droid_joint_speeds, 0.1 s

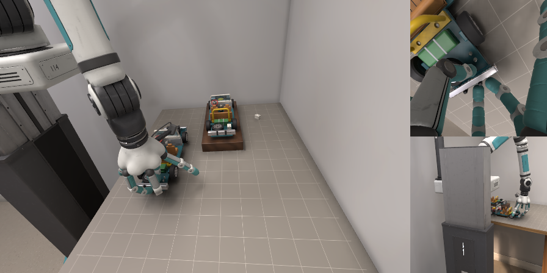R joints 35 47 121 17 15 44, 398 -214 45, 1 8 -100, -10 -99 -8, 21, tips 0 -19 146, 105 -34 136, 11 15 146, -11 15 146, -106 -35 135. Torso joints 806. Base. Camera 571 -560 406, -6 84 -55, 99 0 -11

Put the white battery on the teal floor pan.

[0.00, -0.01, 0.00, -0.01, 0.01, 0.01, 0.86, 0.000, 0.000, 0.000, 0.009, -0.003, -0.007, 0.000, 0.000, 0.000, 0.000, 0.000, 0.000, -0.013, 0.000, -0.012, 0.000, 0.000, 0.000, 0.00]
